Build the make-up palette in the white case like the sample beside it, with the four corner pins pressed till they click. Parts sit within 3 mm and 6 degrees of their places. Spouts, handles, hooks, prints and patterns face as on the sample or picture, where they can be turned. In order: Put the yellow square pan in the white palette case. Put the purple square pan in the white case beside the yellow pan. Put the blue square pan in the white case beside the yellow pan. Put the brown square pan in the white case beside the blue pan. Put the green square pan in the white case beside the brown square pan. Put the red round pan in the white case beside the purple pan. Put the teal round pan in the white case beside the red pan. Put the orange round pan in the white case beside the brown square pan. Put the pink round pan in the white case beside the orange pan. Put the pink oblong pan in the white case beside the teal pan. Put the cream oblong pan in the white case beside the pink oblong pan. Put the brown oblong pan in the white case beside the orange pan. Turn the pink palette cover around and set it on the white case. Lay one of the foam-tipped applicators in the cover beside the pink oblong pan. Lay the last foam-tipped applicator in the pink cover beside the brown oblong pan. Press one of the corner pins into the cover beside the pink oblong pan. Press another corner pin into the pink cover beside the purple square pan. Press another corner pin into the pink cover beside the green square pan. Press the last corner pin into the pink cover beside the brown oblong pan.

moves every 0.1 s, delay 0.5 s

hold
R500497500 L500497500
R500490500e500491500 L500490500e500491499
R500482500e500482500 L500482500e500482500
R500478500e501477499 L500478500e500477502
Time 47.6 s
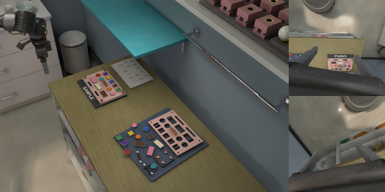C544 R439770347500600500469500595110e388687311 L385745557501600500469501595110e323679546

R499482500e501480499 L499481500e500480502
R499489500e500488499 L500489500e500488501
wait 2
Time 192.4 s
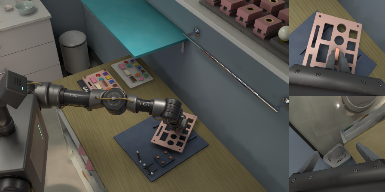C544 R488762338500600500486500599110e431679312 L544811517519588544591500459012e472743494

L499500501500499500500
hold
hold
hold
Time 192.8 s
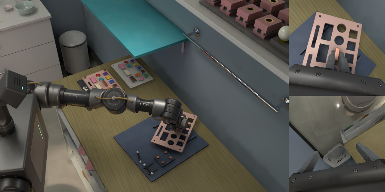C544 R488762339500600500486500599110e432679312 L544811518519588544591500459012e472743495

L500501501e501495508
Re499498500 L500503501e501495513
L499505502500500500500e501497509
Re501497500 L500504500e500500504
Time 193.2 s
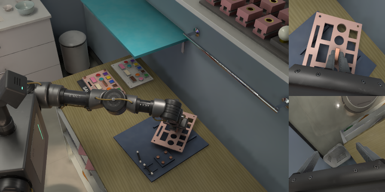C544 R488762339500600500486500599110e432679312 L544811518519588544592500460012e471743494

L499506500500500500500e499504500
L500505500e499504499
Le500504499
L500502500
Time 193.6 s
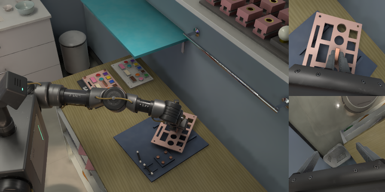C544 R488762339500600500486500599110e431679313 L544812518519588544592500460012e472742496

hold
hold
L500500500500500500510
L500500500500500500506
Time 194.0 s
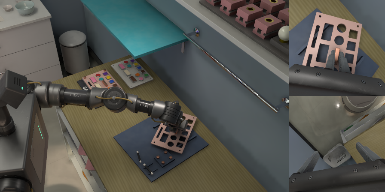C544 R488762339500600500486500599110e431679313 L544814518519588544592500460012e472743497

hold
hold
L500499500
L500493500
L499487501500501500500
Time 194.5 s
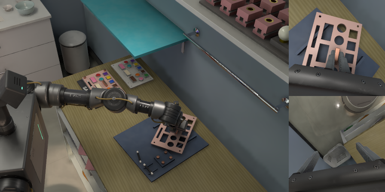C544 R488762339500600500486500599110e431679313 L544815518519588544592500460012e472743496

L499484501501505500500
L500487501501511500539
L501492500502516499500
L500496499502519499500e495485544
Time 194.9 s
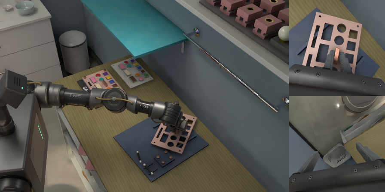C544 R488762339500600500486500599110e431679313 L544815518519588544592500460018e472743496

L500499498502520498500e494489541
L500499499502520498500
L500499499501520498500
L500499499501520498500
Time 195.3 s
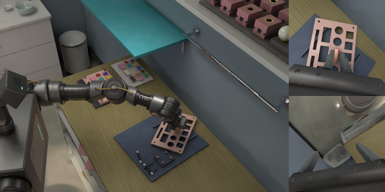C544 R488762339500600500486500599110e431679313 L544809518524587543587500451018e472736504

L501499499501520498500
L500500499502520498500
L500500499501520498500
L500500499501520498500
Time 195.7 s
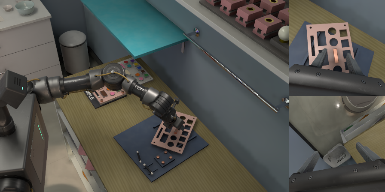C544 R488762339500600500486500599110e431679313 L544809518537585538571500429057e470731520

L500499500501520497500
L500499499501520497500
L501499499500520497500
L501499499500520498500
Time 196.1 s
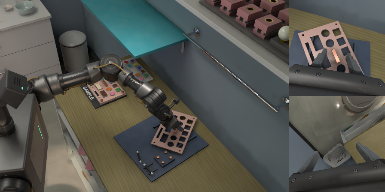C544 R488762339500600500486500599110e431679313 L544808517548583528549500413057e466728532

L501499499500520497500
L500499499500521497500
L500500499499520497500e488501520
L500500499499520497500
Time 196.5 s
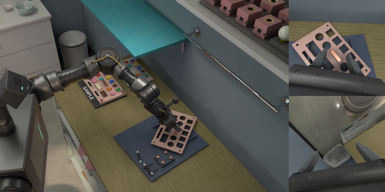C544 R488762339500600500486500599110e431679313 L544808517556581516527501404057e462727543

L500499499499520497500
L500499499499520497500
L501499500499517498500
L500500500499513498500
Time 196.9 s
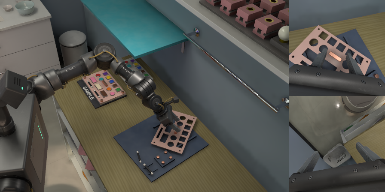C544 R488762339500600500486500599110e431679313 L545808516562579500499501400057e457727552

L500500499499508499500
hold
hold
hold
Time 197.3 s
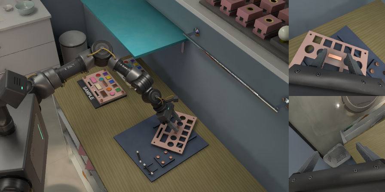C544 R488762339500600500486500599110e431679313 L545807516562576480469500405057e453728558

L500505501
L500510501
L500513500
L501512500
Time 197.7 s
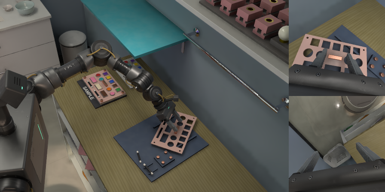C544 R488762339500600500486500599110e431679313 L545807516560575473460500408057e451730561

L500510500
L500507500
L500504500
hold
hold
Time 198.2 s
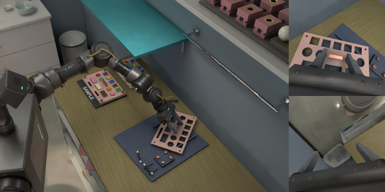C544 R488762339500600500486500599110e431679313 L545810516560575473460500408057e452732560

L500499500500501500494
hold
L500500500500500500494
hold
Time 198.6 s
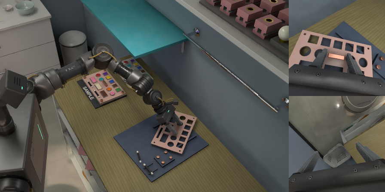C544 R488762339500600500486500599110e431679313 L545814516560575473460500408057e452734560

L499500500500500500494
hold
L500499500
L500494500
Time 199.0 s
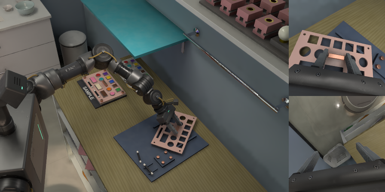C544 R488762339500600500486500599110e431679313 L545814516560575473459500409051e452734560

L499488501500499500500
L495488507500497500500
L488492516500494500500
L480497527500491500500
L475498536500490500500e476493525
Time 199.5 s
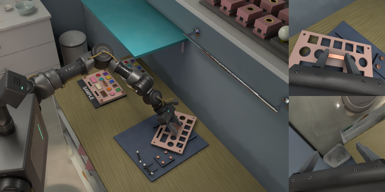C544 R488762339500600500486500599110e431679313 L545814516560575473459500409048e452734560

L471498543500489500500e470495529
L468498548500489500500e464503533
L468498551500489500500e461507533
L468498552500489500500
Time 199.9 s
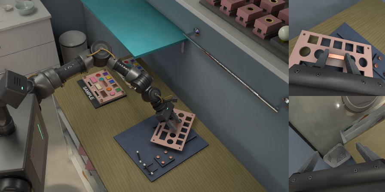C544 R488762339500600500486500599110e431679313 L543810519561575475463500407048e450731563

L469497553500489500500
L469498553500489500500
L471498553500489500500
L472498553500489500500
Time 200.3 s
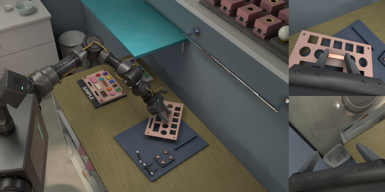C544 R488762339500600500486500599110e431679313 L532809535564575485478500403048e438730574

L473498554500489501500e466500514
L473498555500489501500e468500512
L475498555500488500500
L475498556500488500500
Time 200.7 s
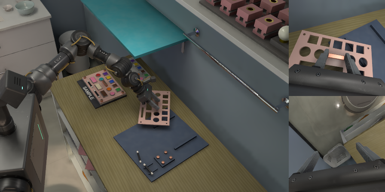C544 R488762339500600500486500599110e431679313 L520809556566575495492500400048e422732586

L476499556501489500500
L478499556501489500500
L479499556500489500500
L479500557500488500500
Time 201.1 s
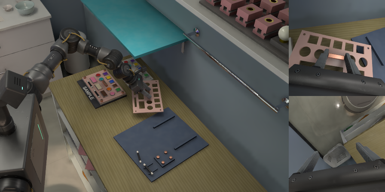C544 R488762339500600500486500599110e431679313 L509808578565575505507500400048e408733592

L479502558500488500500
L481504556501489500500
L483506551501489500500
L487506543501489500500
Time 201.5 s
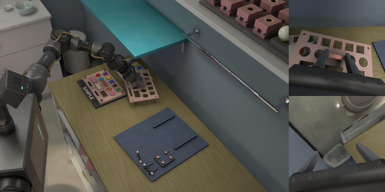C544 R488762339500600500486500599110e431679313 L500808600564575515523500403048e396736595

L491507532500490500500
L494507522500492500500
L497504511
L498501504
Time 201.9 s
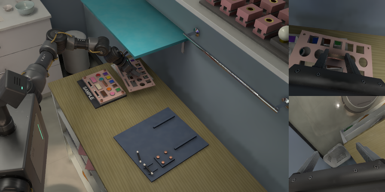C544 R488762339500600500486500599110e431679313 L492809623561575525538500407048e391738597

hold
hold
hold
hold
